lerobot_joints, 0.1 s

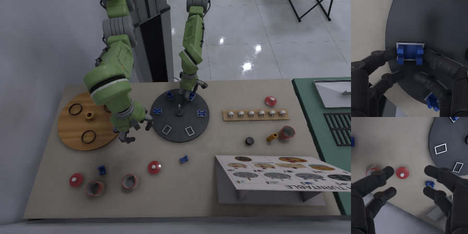R joints 30 -18 89 46 111 158 -9, 434 -401 239, 0 0 -100, 0 100 0, 44, tips 18 -30 147, 18 30 146, -18 30 146, -18 -30 146. L joints -47 -25 67 48 144 110 -62, 341 -78 33, 0 -1 -100, 29 -96 1, 34, tips 18 25 146, 18 -25 146, -18 -14 143, -18 14 143. Torso joints 782. Base. Camera 690 -420 774, -35 25 -90, 63 77 -3
{"right_j1.pos": 29.8, "right_j2.pos": -18.5, "right_j3.pos": 89.5, "right_j4.pos": 45.5, "right_j5.pos": 110.9, "right_j6.pos": 158.3, "right_j7.pos": -8.8, "right_grip.pos": 35, "right_thumb_x.pos": 18.4, "right_thumb_y.pos": -29.8, "right_thumb_z.pos": 146.6, "right_index_x.pos": 18.4, "right_index_y.pos": 29.7, "right_index_z.pos": 146.4, "right_middle_x.pos": -18.4, "right_middle_y.pos": 29.7, "right_middle_z.pos": 146.4, "right_ring_x.pos": -18.4, "right_ring_y.pos": -29.7, "right_ring_z.pos": 146.4, "left_j1.pos": -46.6, "left_j2.pos": -24.5, "left_j3.pos": 67.2, "left_j4.pos": 48.2, "left_j5.pos": 144.5, "left_j6.pos": 109.9, "left_j7.pos": -61.9, "left_grip.pos": 27, "left_thumb_x.pos": 18.4, "left_thumb_y.pos": 25.3, "left_thumb_z.pos": 146.4, "left_index_x.pos": 18.4, "left_index_y.pos": -25.0, "left_index_z.pos": 146.2, "left_middle_x.pos": -18.4, "left_middle_y.pos": -14.1, "left_middle_z.pos": 143.0, "left_ring_x.pos": -18.4, "left_ring_y.pos": 14.2, "left_ring_z.pos": 143.0, "t1.pos": 782.1, "forward.pos": 0.0, "left.pos": 0.0, "turn_left.pos": 0.0}

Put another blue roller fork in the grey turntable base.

{"right_j1.pos": 30.5, "right_j2.pos": -17.9, "right_j3.pos": 88.6, "right_j4.pos": 45.4, "right_j5.pos": 111.8, "right_j6.pos": 157.4, "right_j7.pos": -10.2, "right_grip.pos": 35, "right_thumb_x.pos": 18.4, "right_thumb_y.pos": -30.5, "right_thumb_z.pos": 147.1, "right_index_x.pos": 18.4, "right_index_y.pos": 29.5, "right_index_z.pos": 146.7, "right_middle_x.pos": -18.4, "right_middle_y.pos": 29.5, "right_middle_z.pos": 146.7, "right_ring_x.pos": -18.4, "right_ring_y.pos": -29.4, "right_ring_z.pos": 146.7, "left_j1.pos": -46.6, "left_j2.pos": -25.3, "left_j3.pos": 68.8, "left_j4.pos": 48.6, "left_j5.pos": 143.6, "left_j6.pos": 111.7, "left_j7.pos": -62.7, "left_grip.pos": 34, "left_thumb_x.pos": 18.4, "left_thumb_y.pos": 29.5, "left_thumb_z.pos": 146.4, "left_index_x.pos": 18.4, "left_index_y.pos": -29.6, "left_index_z.pos": 146.2, "left_middle_x.pos": -18.4, "left_middle_y.pos": -25.0, "left_middle_z.pos": 145.0, "left_ring_x.pos": -18.4, "left_ring_y.pos": 25.2, "left_ring_z.pos": 145.0, "t1.pos": 782.1, "forward.pos": -0.1, "left.pos": 0.0, "turn_left.pos": 0.0}
